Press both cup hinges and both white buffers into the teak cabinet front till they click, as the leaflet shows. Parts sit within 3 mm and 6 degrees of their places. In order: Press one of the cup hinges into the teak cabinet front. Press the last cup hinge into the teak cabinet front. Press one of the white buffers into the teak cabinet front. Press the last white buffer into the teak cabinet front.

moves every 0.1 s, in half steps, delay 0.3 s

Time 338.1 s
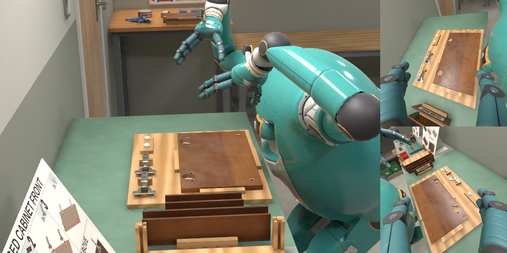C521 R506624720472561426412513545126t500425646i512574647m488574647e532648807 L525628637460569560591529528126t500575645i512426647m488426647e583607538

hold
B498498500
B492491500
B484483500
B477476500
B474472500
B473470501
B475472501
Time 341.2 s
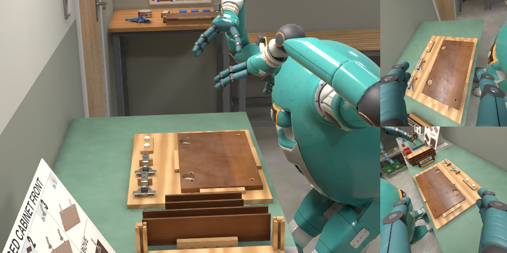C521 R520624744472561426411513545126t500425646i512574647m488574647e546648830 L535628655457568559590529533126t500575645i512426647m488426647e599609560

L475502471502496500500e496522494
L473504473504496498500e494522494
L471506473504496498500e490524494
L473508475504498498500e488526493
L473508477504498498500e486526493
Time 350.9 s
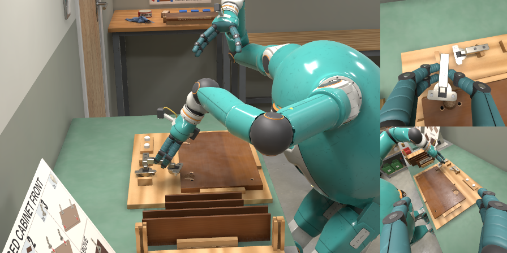C521 R520624743472561426411513545126t500425646i512574647m488574647e546648830 L481676647448585508515500599012t500515644i512486646m488486646e542629574

L502504502500486498500
hold
L500500500500500500500
hold
hold
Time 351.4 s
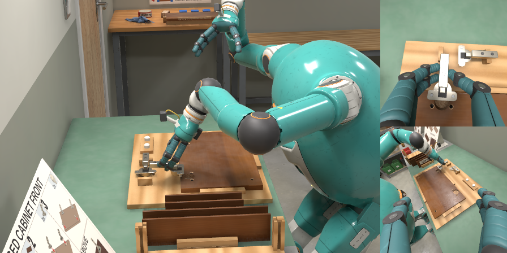C521 R520624744472561426411513545126t500425646i512574647m488574647e546648830 L481677647448585498497500600012t500515644i512486646m488486646e537630578

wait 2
L522502501498498506500
L542504502496496510500
L540506502
L526508501498498502500
L512508499t500483493i500515494
L506508500
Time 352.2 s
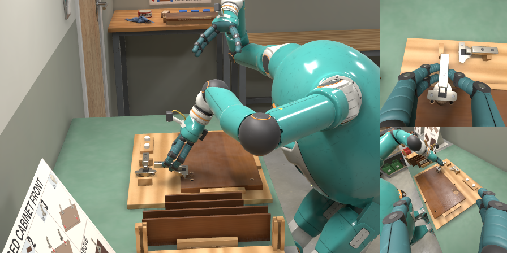C521 R520624744472561426411513545126t500425646i512574647m488574647e546648830 L486678647444583496496501600012t500515644i512486646m488486646e538631577

L502510500
L500512500
L498512500500500498500
L500512500
L500508500
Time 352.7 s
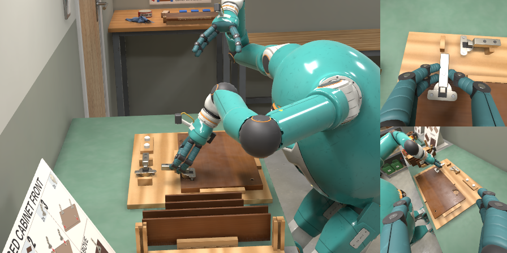C521 R520624744472561426411513545126t500425646i512574647m488574647e546648830 L489681647444582495495502600012t500515645i512486646m488486646e538633577

hold
hold
hold
Lt500491497i500508497m500506498
L502498500500500498500t500499500i500501500m500501500
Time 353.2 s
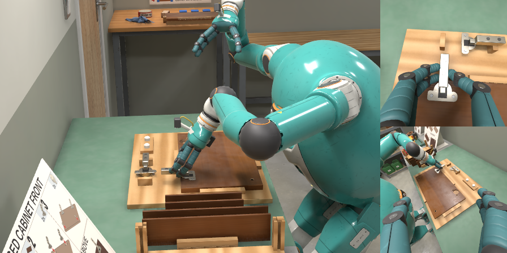C521 R520624744472561426411513545126t500425646i512574647m488574647e546648830 L489683647444583495495502600012t500516645i512486646m488486646e538634577

L506496500502502490500t500501500i500499500m500499500
L510494500503502480500t500502500i500497500m500497500
L520490501503502472500t500503499i500496499m500496499
L528488499503502468500t500508500i500491500m500492500
L531488487503502478500t500513500i500486500m500487500e517480485
L527488475m500489501e531478473
L520494463
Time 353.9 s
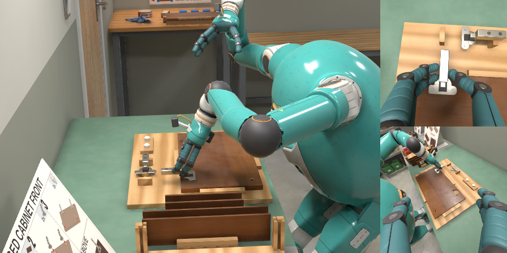C521 R520624744472561426411513545126t500425646i512574647m488574647e546648830 L493681647459591498497501600020t500519645i512482646m488482646e538630577

L510500460t500503500m500496500
L501510474m500498500
L498516490
L500518498
L500520500
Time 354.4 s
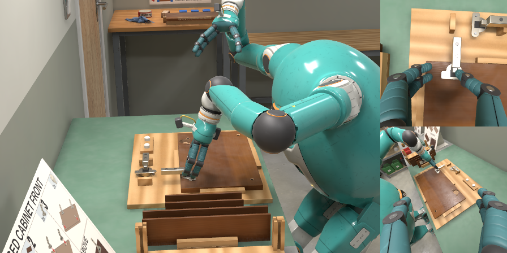C521 R520624744472561426411513545126t500425646i512574647m488574647e546648830 L498680640465594499497500600044t500531645i512470646m488470647e546627571

L500526500t500501501
L500530498
Lt500503502
hold
Lt500505503
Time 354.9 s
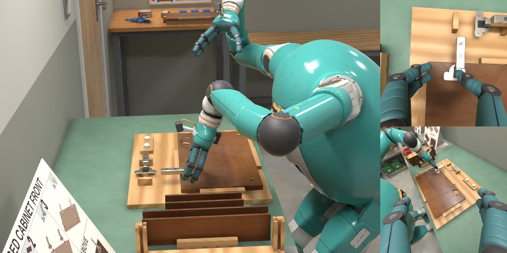C521 R520624744472561426411513545126t500425646i512574647m488574647e546648830 L498682640463593501498499600043t500530644i512469646m488469646e547628570

hold
L502524496t500500502i500503500m500504500
L504508496t500498501i500504500m500505500
L504492502t500497501i500504500
L501486524i500504500m500505500
L494486542t500496500i500504500m500505500
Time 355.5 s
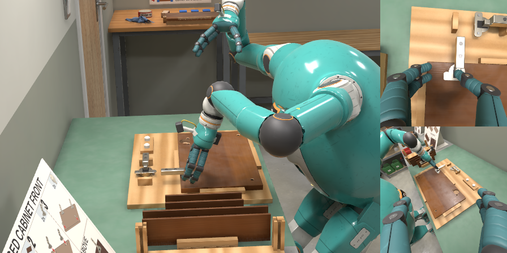C521 R520624744472561426411513545126t500425646i512574647m488574647e546648830 L498682640463593502498497600042t500529644i512470646m488470646e548629569

L478500539t500495500i500504500
L463514526i500504500m500505500
L461518512t500495500i500504500m500504500
L466514503t500495500i500504500m500504500
L478510499i500504500m500505500
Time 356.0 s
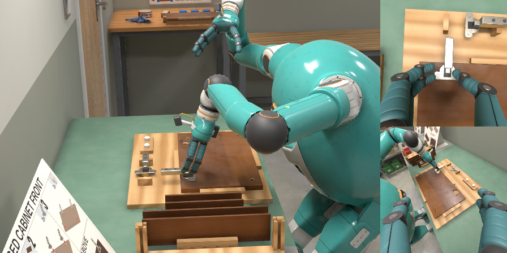C521 R520624744472561426411513545126t500425646i512574647m488574647e546648830 L495680647465594499498500600029t500524645i512476646m488478646e538630577

L490506500t500496500i500504500
Lt500496500i500504500m500505500
Lt500496500i500504500m500499500
Lt500501500i500504500m500499500
Lt500499499i500499500m500502499
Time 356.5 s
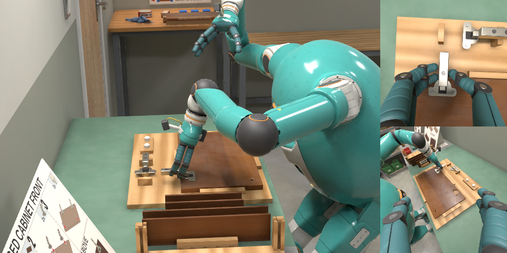C521 R520624744472561426411513545126t500425646i512574647m488574647e546648830 L489683648465594499497500600017t500517645i512482646m488484647e537632578

L500496500t500492497i500505498m500508498
L500494500t500484494i500510496m500513496
L500494500t500481491i500514494m500515494
Lt500482492m500515494
hold
Lm500515494
